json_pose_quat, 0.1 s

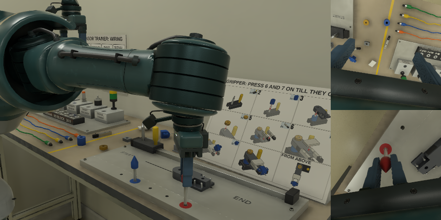R 306 -346 68, -1 1 -100, 64 77 0, 19. L 373 239 332, 0 0 -100, 0 100 0, 110. Base. Camera -199 -776 388, 69 68 -23, 70 -71 0
{"right": {"position": [0.306, -0.346, 0.068], "rotation": [0.004, -0.339, -0.941, -0.002], "gripper": 0.019}, "left": {"position": [0.373, 0.239, 0.332], "rotation": [0.000, -0.001, 1.000, 0.000], "gripper": 0.110}, "base": [0.000, 0.000, 0.000]}

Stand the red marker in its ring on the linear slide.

{"right": {"position": [0.305, -0.346, 0.060], "rotation": [0.004, -0.340, -0.941, -0.002], "gripper": 0.000}}
